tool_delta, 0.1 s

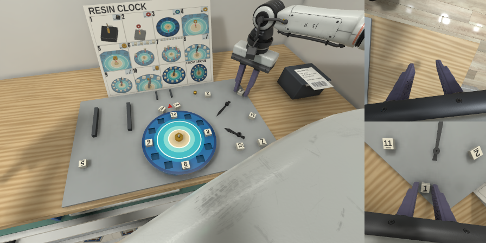R 225 448 500, 0 100 0, -77 0 63, 31. L -498 349 127, 0 100 0, -82 0 -57, 50. Base. Head -32 52. Camera 476, 0 79 61, 100 0 0

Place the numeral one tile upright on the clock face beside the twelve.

R500500500500500500482 L500500500 B500500500
